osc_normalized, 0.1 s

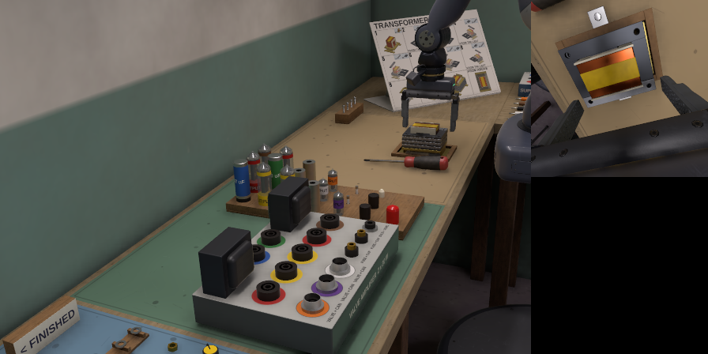R 357 -54 865, 1 0 -100, 100 -1 1, 110. Base. Camera 28 1426 1329, 45 -81 -37, -89 -46 -7

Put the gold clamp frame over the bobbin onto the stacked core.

[0.002, -0.002, 0.008, 0.000, 0.000, 0.000, -1.00, 0.000, 0.000, 0.000]
